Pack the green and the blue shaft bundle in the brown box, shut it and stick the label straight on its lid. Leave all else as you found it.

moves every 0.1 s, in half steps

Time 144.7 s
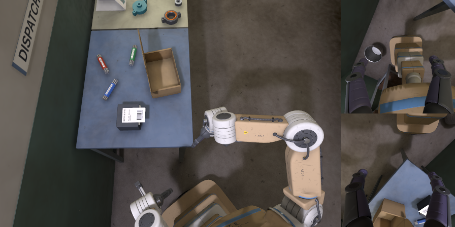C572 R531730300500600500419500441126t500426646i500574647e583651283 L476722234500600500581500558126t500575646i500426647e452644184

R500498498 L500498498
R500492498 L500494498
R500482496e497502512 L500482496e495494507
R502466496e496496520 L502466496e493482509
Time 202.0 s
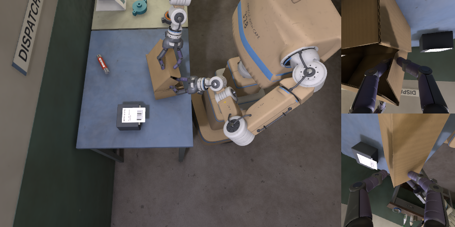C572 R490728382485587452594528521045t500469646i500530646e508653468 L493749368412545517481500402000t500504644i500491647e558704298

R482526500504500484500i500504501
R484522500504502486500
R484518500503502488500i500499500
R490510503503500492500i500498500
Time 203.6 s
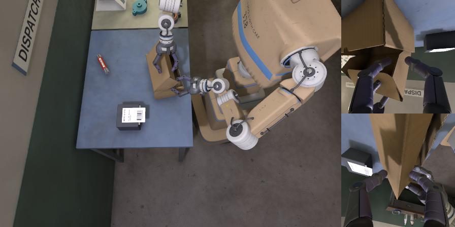C572 R487733382496589456596515522046t500469646i500531647e508657463 L498749368415546526471500404030t500524646i500478647e561702293

L544500453500530498500
R498500504500500502500 L542500422498526500500t500497500i500501500e565438411
R503508504499500508500 L521502424491522507500t500498500
R511514507496502516500 L497504445480520514500
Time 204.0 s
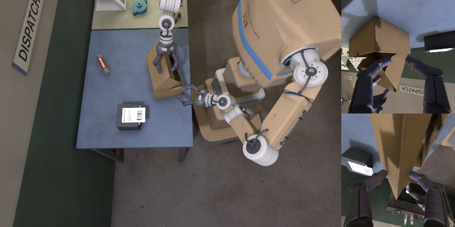C572 R487734381495589455596517522043t500469646i500529646e508657464 L505750356421546540453497412029t500523646i500478646e572693277

R515518510496502520500i500498500 L476506465474520519500e520492484
R517520510495500522500i500499500 L467506476471518521500
R517524510495500522500 L466506478473518521500
R517526508496500520500i500500501e499512512 L466504482473518521500
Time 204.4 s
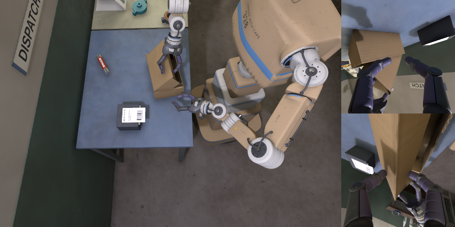C572 R491737382482586452593531521044t500468646i500528646e507659468 L499751349420543542444473422028t500522646i500478646e574691276

R515526508496500520500i500501501 L468506482473516521500
R515530508495500522500 L468506480471516521500
R515534508496502520500t500501500 L468504480471514521500
R517536508498502516500 L466504480471514523500
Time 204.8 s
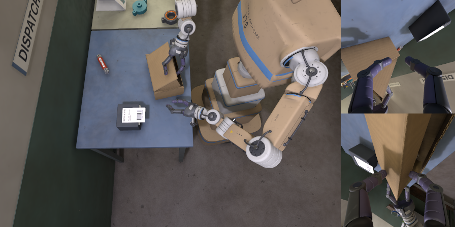C572 R494743383470581449587545520046t500469646i500531647e507663468 L492753345419539544441450436028t500522646i500478646e573691276

R515528508500500502500i500499500 L468504480471514521500
R511518507503500490500 L470506480471516521500e495508507
R509510507504500484500t500503500i500496499 L468504480471516523500
R509508507504500482500t500504499i500493498 L468506478471514523500
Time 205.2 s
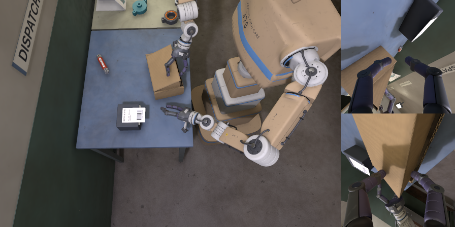C572 R497747384472582450589542520052t500466646i500535648e507665468 L485755340418536545445430455028t500522646i500478646e571693278

R509506507504500482500t500508498i500488497 L470504480473512521500
R509504507504500482500 L470504480471512521500
R507504505504500480500i500492499 L470504480471512523500
R507504507504500480500 L470504480471512523500
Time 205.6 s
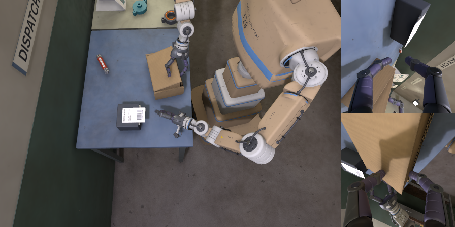C572 R498748384482586452593531521048t500465646i500529646e507666468 L478756336417532546454415476028t500522646i500478646e568694281

R507504507504500480500i500496499 L472504478471512523500
R507506505506500481500 L470502480469512522500
R507508505506500483500t500508499i500493499 L470502480471512523500e489520521
R505508505504500484500t500508499i500493499 L472504480473510521500
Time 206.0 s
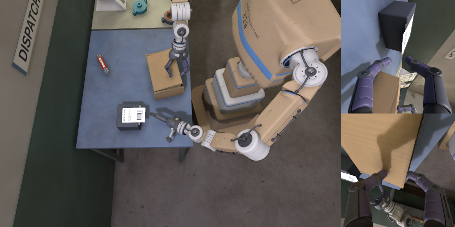C572 R500749384493589455596518522039t500470645i500526645e507666467 L471757331417528548467406499028t500522646i500478646e566696284

R505508505504500484500i500495499 L478504483478508517500
R503508504504500484500t500505500i500497500 L483500488482506514500
R503510504504500486500t500504500i500499500 L491498495489504509500
R503512504502500486500t500503500 L498498500496500503500
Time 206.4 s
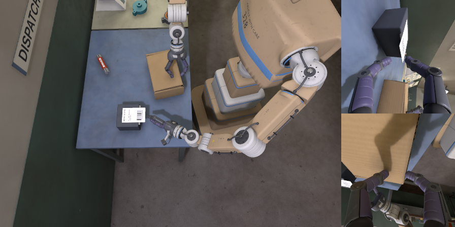C572 R500751385502590457597509522033t500473646i500522645e507667466 L467758328416526548477403512028t500522646i500478646e564699287

R505512505502500486500t500499500i500505501 L502496502
R503508504504500486500t500495500i500508501
R503504504t500495501
R502502504t500495501
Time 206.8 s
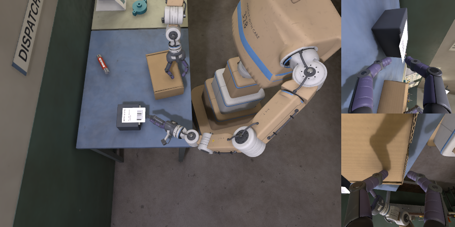C572 R501753385509591458598500522041t500470645i500528646e507668464 L467758328416526548477403513028t500522646i500478646e564699287

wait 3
Rt500496501
hold
L502496504
hold
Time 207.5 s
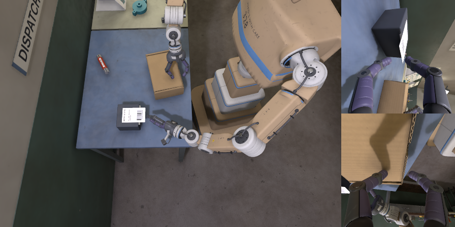C572 R501753385509591458598501522044t500470646i500530646e507668464 L467758328416526548477403513028t500522646i500478646e564699287

Rt500495501
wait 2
R497484506t500490501i500505500 L491496509t500495500i500505500
R493466509498500500500t500489501 L480496516
R477456525496500503500t500495500i500504500 L475496519t500495500
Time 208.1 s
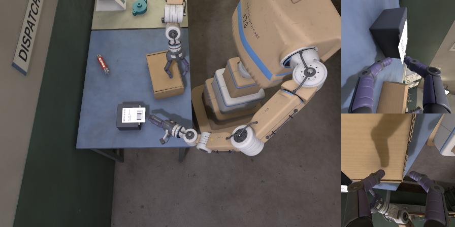C572 R500750385509590458598501522055t500462647i500533646e507667465 L464758329416526548477403513021t500519646i500481647e562700289

R464458546493498507500t500502499 L478496515t500495500i500505500
R451466558489498509500t500505499 L480494516t500495500i500505500
R448478560489498509500t500504500 L484494514t500495500i500505500
R455486553491500509500 L491496509t500495500i500505500
